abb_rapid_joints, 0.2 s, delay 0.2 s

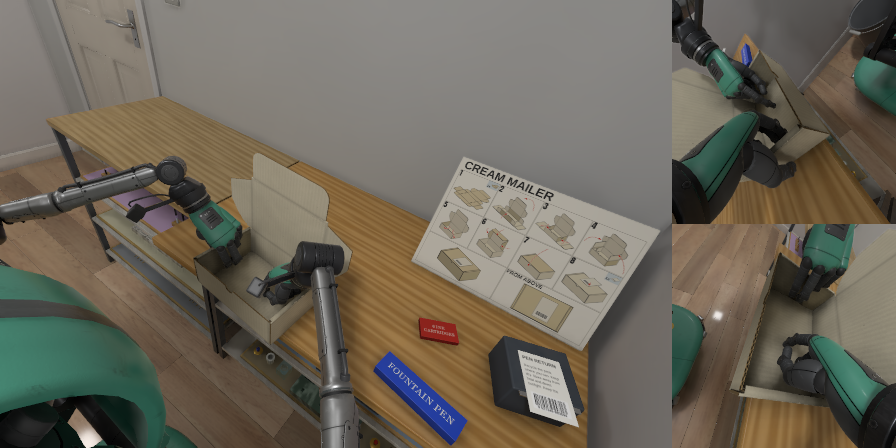R joints 32 32 -42 103 53 -75 -26, 434 -74 781, -5 -15 -99, 35 92 -15, 0, tips 33 78 95, 29 110 121, 5 40 64, -10 38 59, -22 38 54. L joints 23 33 -27 107 60 -77 -65, 445 121 798, 25 7 -97, 4 100 9, 26, tips 14 -26 124, 24 -66 125, 6 -67 125, -10 -41 59, -22 -40 55. Torso joints 257. Base. Camera 103 -330 1354, 70 36 -62, 55 -82 14
T_ROB_R: MoveAbsJ [31.9,31.6,-42.0,103.2,52.6,-75.0,-26.4], vmax, fine, tool0;
T_ROB_R: g_MoveTo 0.0;
T_ROB_R: Set_thumb [32.9,78.1,94.9];
T_ROB_R: Set_index [28.9,110.0,121.1];
T_ROB_R: Set_middle [5.4,40.4,63.8];
T_ROB_R: Set_ring [-9.6,37.6,58.8];
T_ROB_R: Set_little [-21.9,37.7,54.4];
T_ROB_L: MoveAbsJ [22.7,33.5,-27.4,106.9,59.9,-76.9,-64.7], vmax, fine, tool0;
T_ROB_L: g_MoveTo 26.2;
T_ROB_L: Set_thumb [14.0,-25.6,124.0];
T_ROB_L: Set_index [23.8,-66.3,124.7];
T_ROB_L: Set_middle [6.3,-67.2,125.0];
T_ROB_L: Set_ring [-9.8,-40.6,59.0];
T_ROB_L: Set_little [-21.8,-39.9,54.7];
Set_torso [257.0];
Set_base [0.0,0.0,0.0];

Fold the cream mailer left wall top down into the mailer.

T_ROB_R: MoveAbsJ [33.0,30.7,-44.2,101.1,50.0,-77.3,-25.5], vmax, fine, tool0;
T_ROB_R: Set_thumb [32.9,78.0,94.9];
T_ROB_R: Set_index [26.4,94.2,125.3];
T_ROB_R: Set_middle [5.5,40.0,64.3];
T_ROB_R: Set_ring [-9.7,37.7,58.7];
T_ROB_R: Set_little [-21.4,37.7,54.7];
T_ROB_L: MoveAbsJ [29.9,31.9,-25.9,102.3,69.1,-87.4,-61.2], vmax, fine, tool0;
T_ROB_L: g_MoveTo 27.1;
T_ROB_L: Set_thumb [14.1,-25.5,124.3];
T_ROB_L: Set_index [23.8,-67.4,125.5];
T_ROB_L: Set_middle [6.3,-67.5,125.3];
T_ROB_L: Set_ring [-10.2,-40.5,72.0];
T_ROB_L: Set_little [-21.4,-38.8,60.0];
Set_torso [256.0];
Set_base [0.0,-0.1,0.0];
